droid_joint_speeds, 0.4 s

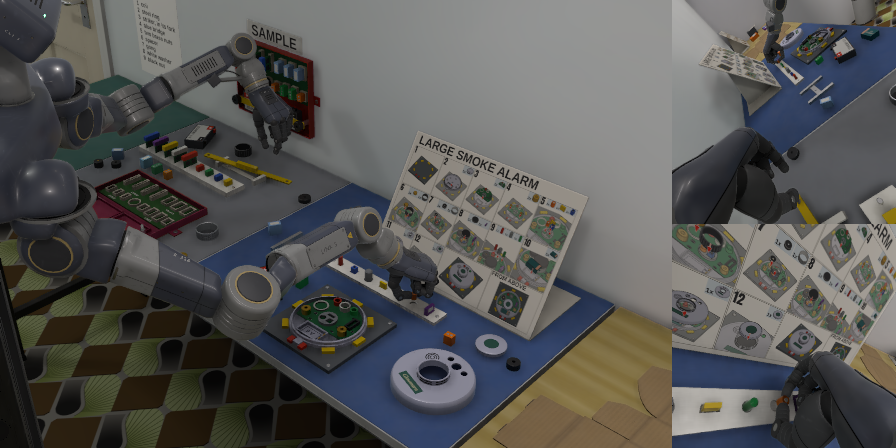R joints 13 67 -75 50 37 -55 43, 706 -85 21, 5 0 -100, 100 2 5, 0, tips 17 35 106, 19 57 108, 6 43 64, -9 41 57, -21 41 52. L joints 60 72 -52 48 87 -96 -78, 527 457 114, 0 0 -100, -49 87 0, 12, tips 15 -28 124, 15 -65 125, 7 -44 74, -10 -40 66, -21 -39 59. Torso joints 552. Base. Camera 209 -1402 1070, 21 82 -53, 97 -25 -1

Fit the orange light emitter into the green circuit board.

[0.25, 0.05, -0.06, 0.55, -0.01, -0.33, 0.16, 1.00, 0.000, 0.000, 0.000, 0.000, 0.000, 0.000, 0.000, 0.001, -0.003, -0.002, 0.005, -0.004, 0.000, 0.000, 0.000, 0.00, 0.00, 0.00, 0.01, 0.00, 0.00, 0.00, 0.88, 0.000, 0.000, 0.000, 0.000, 0.000, 0.000, 0.000, 0.000, 0.000, 0.000, 0.000, 0.000, 0.000, 0.000, 0.000, 0.000, 0.000, 0.000, 0.000]
